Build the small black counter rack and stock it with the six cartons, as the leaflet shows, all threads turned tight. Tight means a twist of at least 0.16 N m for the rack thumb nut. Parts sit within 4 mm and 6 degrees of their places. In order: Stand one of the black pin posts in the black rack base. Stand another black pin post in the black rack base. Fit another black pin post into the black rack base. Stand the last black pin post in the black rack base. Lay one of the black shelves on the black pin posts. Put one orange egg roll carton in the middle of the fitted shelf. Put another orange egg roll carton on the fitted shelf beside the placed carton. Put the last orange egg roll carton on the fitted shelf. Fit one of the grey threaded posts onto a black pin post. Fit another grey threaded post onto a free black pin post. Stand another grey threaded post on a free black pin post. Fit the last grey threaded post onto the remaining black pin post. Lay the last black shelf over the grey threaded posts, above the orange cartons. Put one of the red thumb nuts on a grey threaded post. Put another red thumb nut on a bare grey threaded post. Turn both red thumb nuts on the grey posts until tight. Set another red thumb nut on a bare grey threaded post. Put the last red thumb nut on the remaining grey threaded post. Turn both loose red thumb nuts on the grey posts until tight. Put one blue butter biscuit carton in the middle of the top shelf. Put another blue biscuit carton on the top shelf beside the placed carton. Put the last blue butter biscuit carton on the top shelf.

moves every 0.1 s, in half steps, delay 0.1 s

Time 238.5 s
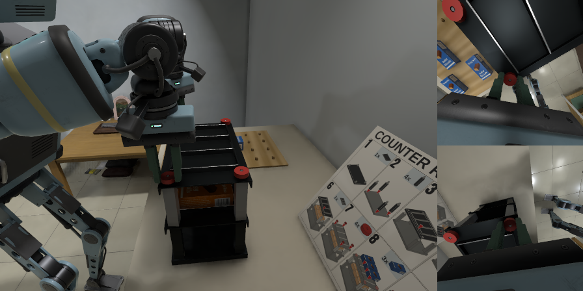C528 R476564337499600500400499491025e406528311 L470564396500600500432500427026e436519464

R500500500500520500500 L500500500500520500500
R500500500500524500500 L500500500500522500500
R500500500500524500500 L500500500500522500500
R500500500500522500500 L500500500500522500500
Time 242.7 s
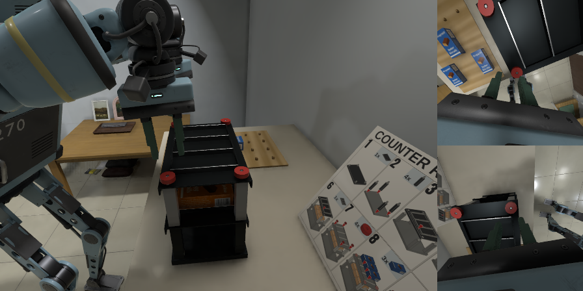C528 R477555346504600496404503471035e408523316 L472556404505600499448502414035e436516472

R505504551495466494500 L511518557496480490500e500506569
R505504551495466494500 L511526555496480490500e499512565
R504502553495466494500 L511536552498484491500e496516562
R504504553495466494500 L510546547498486491500
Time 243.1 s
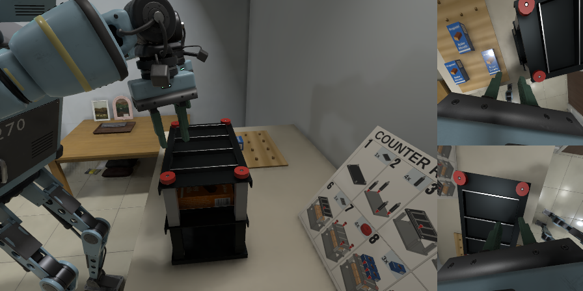C528 R478556357510599493416505447035e410523321 L474561416513599498461503408035e435519486

R505502551495466494500 L509548543496486493500
R504504553495466494500 L509550543498486494500
R504502553493466492500 L509548543499486493500
R504502553493466492500 L509548543498486491500
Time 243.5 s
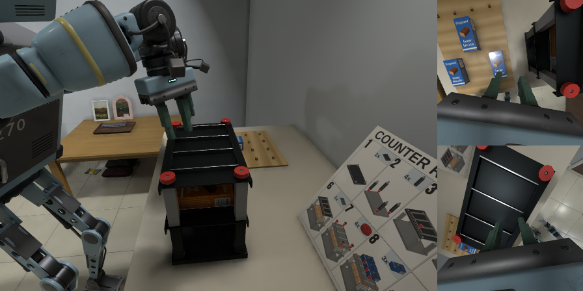C528 R479556371518598492436506424035e412523326 L477574427519598498473503404035e434524497

R502502551495466494500 L509550543498486491500
R504502553495466494500 L509550543498486491500
R504502553495466494500 L509550543496486493500e488518537
R504502553495466494500 L509550543496486493500
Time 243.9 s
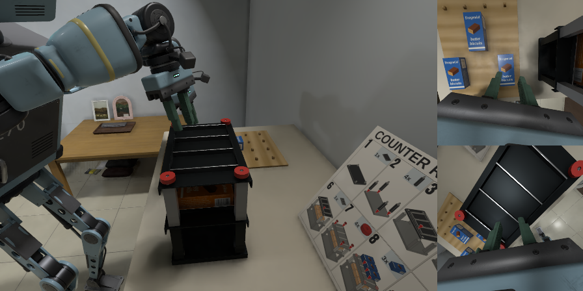C528 R480557381523597494455505411035e414523332 L478583435525597498483502402035e432530506

R505502554495466494500e504494529 L509548543498486491500
R504504553493466492500e503492524 L507548542499486493500
R504502553495466491500 L507544539498486494500
R504504553495466494500 L506542537498488494500
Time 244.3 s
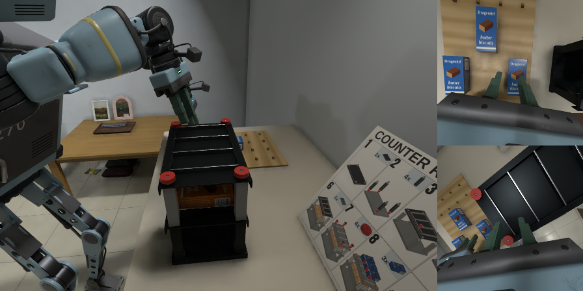C528 R480558393529596496480502402035e415523338 L480594444530595499494501400035e429535513

R504498553495468494500 L507532529499490493500
R504502550495470494500 L504528523499492496500
R502502530497482497500 L502516514
R501502510499494498500
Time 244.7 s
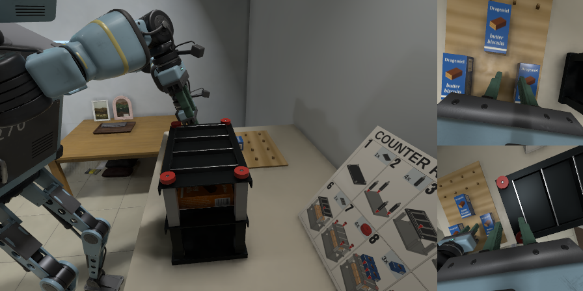C528 R481558403533594500501499400035e415523344 L481600450534594500500500400035e427538517

R500500500
hold
hold
hold
B499502501
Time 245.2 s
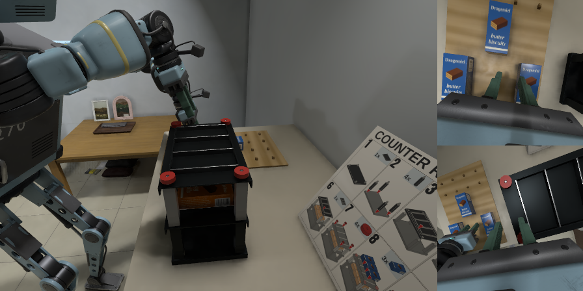C528 R481558403533594499501499400035e415523344 L481600449534594500499500400035e427538517

B498508506
B496516512
R500500506500500500500 B494524516
B493528519
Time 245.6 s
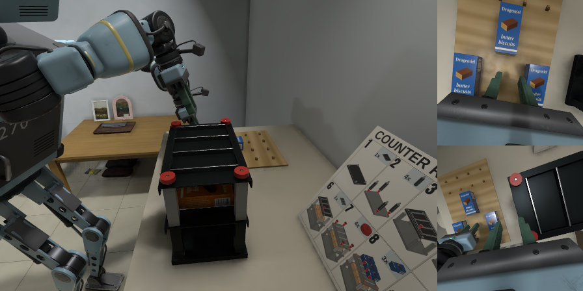C528 R481558413533594501505499400035e417523353 L479600460534594501502501400035e423538527

B492529520
B493526518
B495520514
B497513509
